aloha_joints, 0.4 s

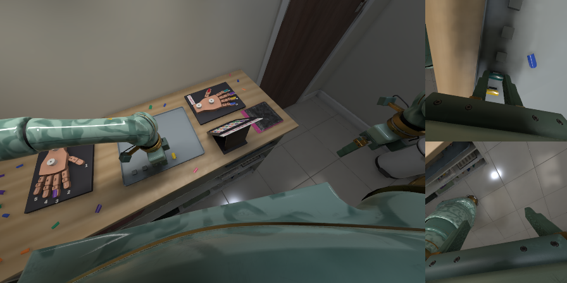R joints -47 56 57 123 115 -123 46, 236 -523 132, 0 0 -100, 0 -100 0, 110. L joints 84 35 -108 112 93 -85 30, 387 132 25, 0 0 -100, 98 22 0, 28. Torso joints 330. Base. Camera 134 -14 548, 48 -10 -87, -21 -98 0
[1.459, 0.605, -1.884, 1.962, 1.631, -1.477, 0.528, 0.25, -0.812, 0.973, 0.990, 2.155, 2.009, -2.143, 0.806, 1.00, 0.330, 0.000, 0.000, 0.000]

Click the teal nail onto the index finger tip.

[1.532, 0.640, -1.871, 2.028, 1.711, -1.521, 0.548, 0.22, -0.812, 0.973, 0.990, 2.155, 2.009, -2.143, 0.807, 1.00, 0.330, 0.000, 0.000, 0.000]
